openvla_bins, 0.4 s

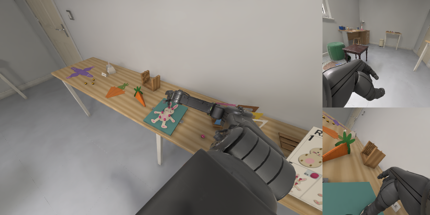R 46 -61 833, -14 46 88, -18 -88 43, 66, tips 14 -16 101, 13 89 104, 6 36 62, -8 34 56, -18 33 50. L -538 481 351, -4 -1 100, 100 -3 4, 14, tips 12 -20 105, 13 -58 105, 6 -37 62, -8 -34 55, -18 -33 50. Base. Head -40 46. Camera 607, 0 -70 -72

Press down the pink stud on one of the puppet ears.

127 125 115 128 128 128 121 128 129 128 128 128 128 128 128 128 128 128 128 128 128 128 128 128 128 128 128 128 45 128 128 128 128 128 128 128 128 128 128 128 128 128 128 128 128 128 128 128 128
